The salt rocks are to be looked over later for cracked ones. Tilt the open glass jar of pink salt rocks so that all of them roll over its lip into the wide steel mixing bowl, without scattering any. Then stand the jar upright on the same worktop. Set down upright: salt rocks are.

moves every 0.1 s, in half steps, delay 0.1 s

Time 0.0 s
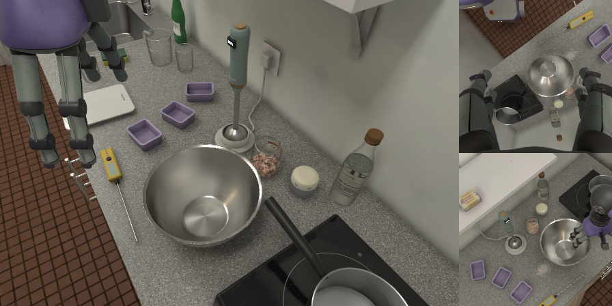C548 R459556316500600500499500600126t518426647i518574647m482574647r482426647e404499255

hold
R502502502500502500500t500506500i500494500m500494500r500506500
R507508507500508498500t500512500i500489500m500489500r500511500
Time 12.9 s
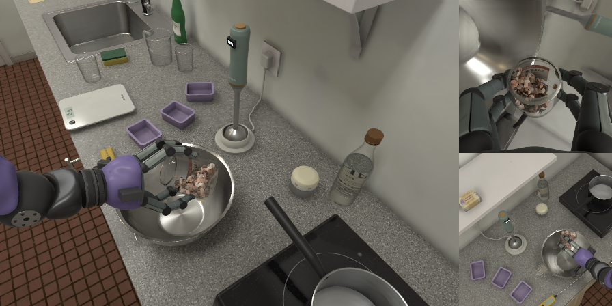C548 R480609335580536547507415553058t519463646i518537646m482540646r482459646e402512282

R502486502465484472500
R502484502471486474500
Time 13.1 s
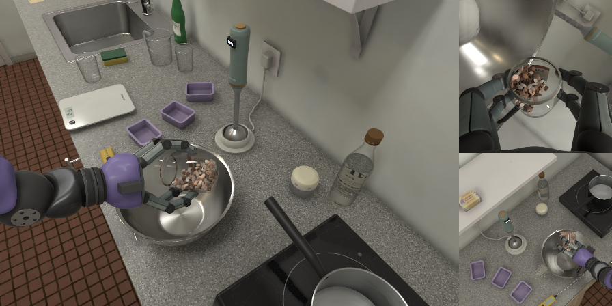C548 R480608335581534548494424565058t519463646i518537646m482540646r482460646e399512283

R502482502473488475500
R500480502475490473500
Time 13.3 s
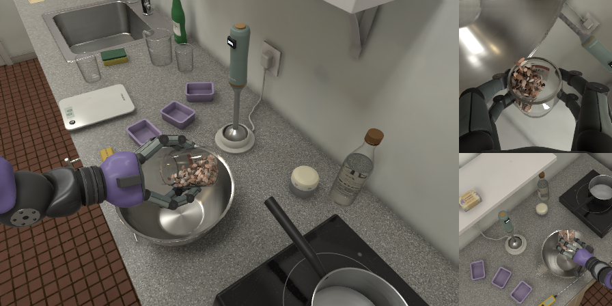C548 R481606336582531549483433572058t519463646i518537646m482540646r482460646e397513284

R500478502477490473500
R500478502477492473500
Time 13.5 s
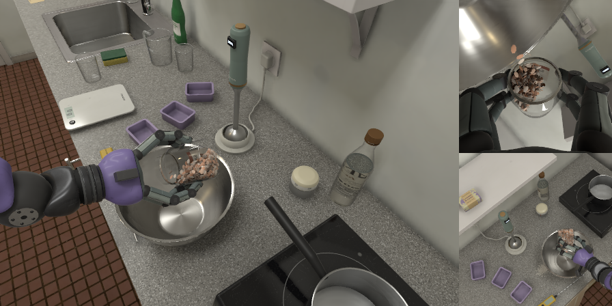C548 R481604336583527549473442577058t519463646i518537646m482540646r482460646e395513285

R500476502479494471500
R500476504481494470500
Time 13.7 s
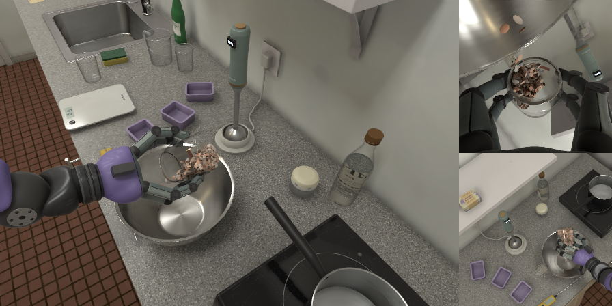C548 R481601336584523549465452581058t519463646i518537646m482540646r482460646e393514286

R500478502483494470500
R500478502485496470500
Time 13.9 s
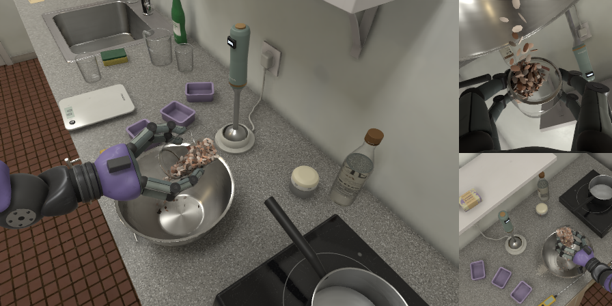C548 R481599337585516550458463583058t519463646i518537646m482540646r482460646e391515288

R498480502488498468500
R498486504492498469500
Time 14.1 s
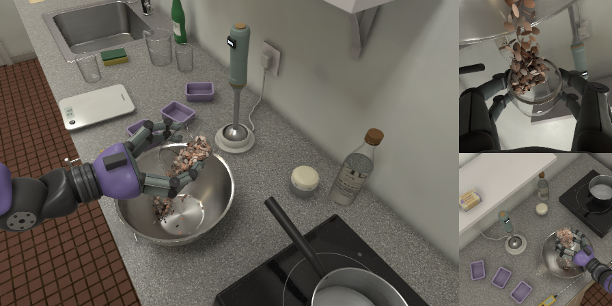C548 R481596337586509551453472584058t519463646i518537646m482540646r482460646e390517291

R500492504494500469500
R500498502498502469500
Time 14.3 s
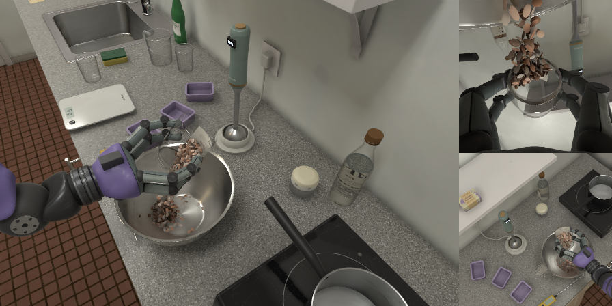C548 R481595337586500551450481584058t519463646i518537646m482540646r482460646e388521294

R498508502502502468500
R498514502504502470500
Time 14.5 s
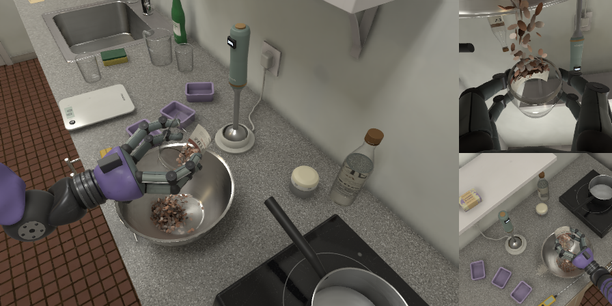C548 R481595338586490550449487585058t519463646i518537646m482540646r482460646e387526299

R498516502503500478500
R498514500502500484500
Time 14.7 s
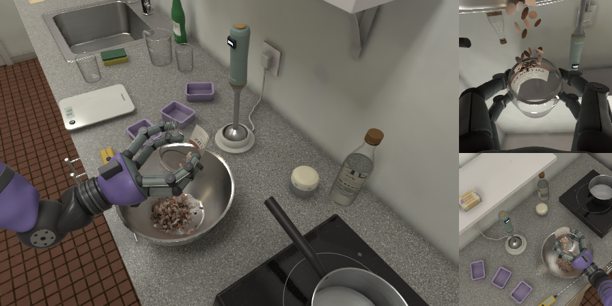C548 R480596338584481550448492585058t519463646i518537646m482540646r482460646e387534306

hold
hold
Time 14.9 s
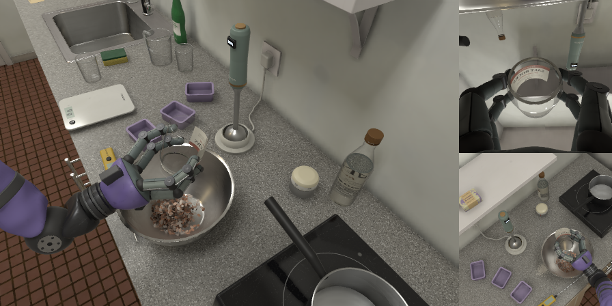C548 R480598338583476550447494585058t519463646i518537646m482540646r482460646e387540309

hold
hold
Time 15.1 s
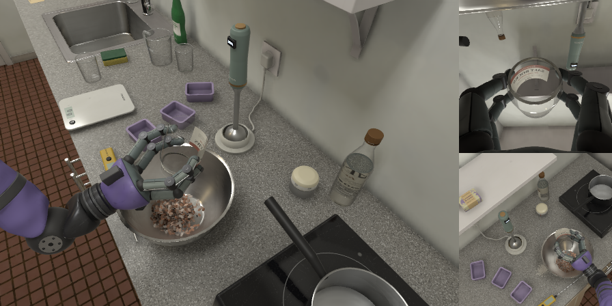C548 R480598338583476550448494585058t519463646i518537646m482540646r482460646e387541309

hold
hold
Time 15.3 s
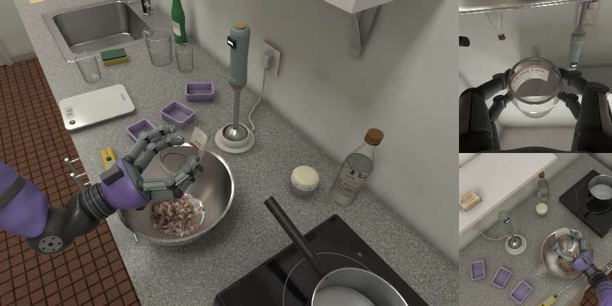C548 R480598338583476550448494585058t519463646i518537646m482540646r482460646e387541309

hold
R500496500505498505500
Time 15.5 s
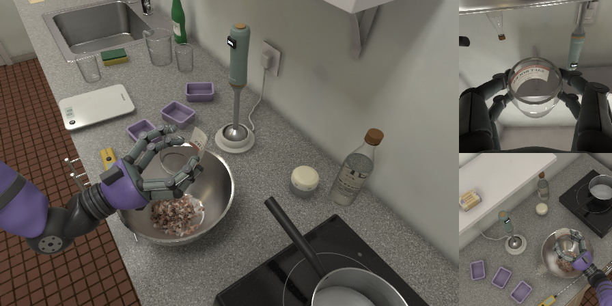C548 R480598338583476550448494585058t519463646i518537646m482540646r482460646e387540309

R504494502511496511500
R509488505520494520500
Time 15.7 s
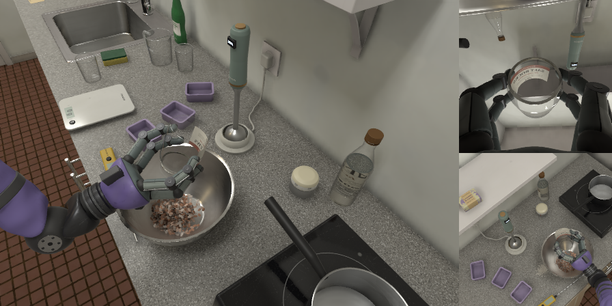C548 R480597338583477550447490584058t519463646i518537646m482540646r482460646e387540309

R513484508529492530500
R519482510538492539500
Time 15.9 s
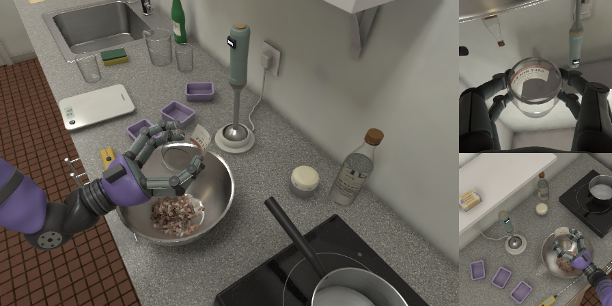C548 R482596339584480550446477581058t519463646i518537646m482540646r482460646e389537307

R524482515543492545500
R530482518546496550500
